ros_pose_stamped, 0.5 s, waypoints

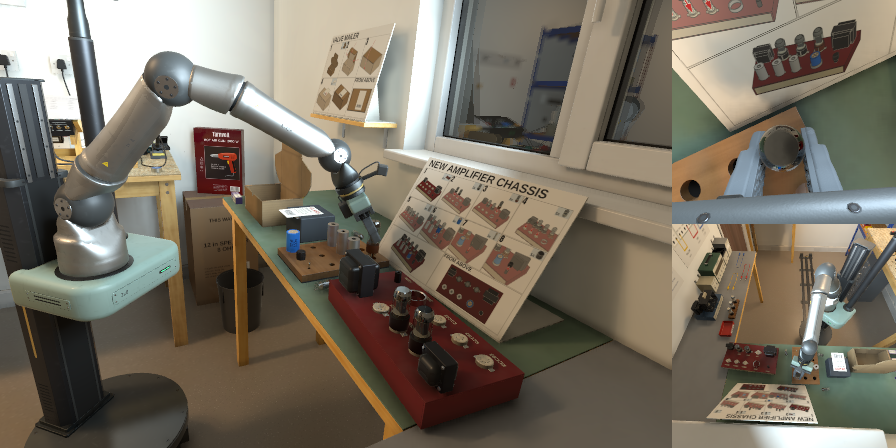R 686 225 83, 46 19 -87, 38 -92 0, 27. Base. Camera 818 -646 411, -24 91 -33, 96 28 6
pose: {position: {x: 0.6862, y: 0.2245, z: 0.0834}, orientation: {x: -0.948, y: -0.189, z: -0.251, w: 0.052}}
gripper: {position: 0.0270}
base: {forward: 0.0000, left: 0.0000, turn_left: 0.000}

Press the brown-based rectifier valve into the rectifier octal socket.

pose: {position: {x: 0.7026, y: 0.1576, z: 0.2347}, orientation: {x: -0.966, y: -0.066, z: -0.250, w: 0.017}}
gripper: {position: 0.0000}
